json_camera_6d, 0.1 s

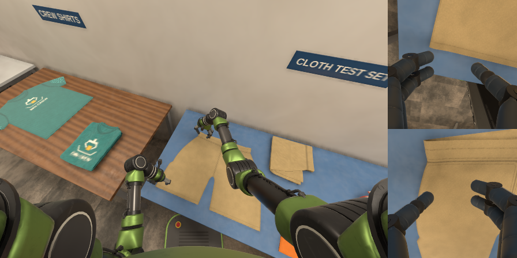R 65 35 1001, 0 57 82, 93 31 -21, 50, tips 0 -34 145, 12 32 146, -12 32 146. L -186 296 818, 0 57 82, 98 17 -12, 50, tips 0 34 146, 12 -32 146, -12 -32 146. Base. Head 0 55. Camera 1752, 0 -57 -82
{"right": {"position": [0.065, 0.035, 1.001], "rotation": [0.372, -0.760, 0.533, 0.928, 0.305, -0.212], "gripper": 0.050, "thumb": [0.000, -0.034, 0.145], "index": [0.012, 0.032, 0.146], "middle": [-0.012, 0.032, 0.146]}, "left": {"position": [-0.186, 0.296, 0.818], "rotation": [0.211, -0.800, 0.561, 0.978, 0.173, -0.120], "gripper": 0.050, "thumb": [0.000, 0.034, 0.146], "index": [0.012, -0.032, 0.146], "middle": [-0.012, -0.032, 0.146]}, "base": [0.000, 0.000, 0.000], "head": [0.000, 0.958]}

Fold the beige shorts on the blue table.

{"right": {"position": [0.065, 0.035, 1.000], "rotation": [0.372, -0.761, 0.532, 0.928, 0.306, -0.211], "gripper": 0.050, "thumb": [0.000, -0.035, 0.145], "index": [0.012, 0.033, 0.146], "middle": [-0.012, 0.033, 0.146]}, "left": {"position": [-0.186, 0.296, 0.817], "rotation": [0.211, -0.801, 0.561, 0.978, 0.174, -0.119], "gripper": 0.050, "thumb": [0.000, 0.034, 0.145], "index": [0.012, -0.033, 0.146], "middle": [-0.012, -0.033, 0.146]}, "base": [0.013, 0.002, 0.012], "head": [0.003, 0.958]}
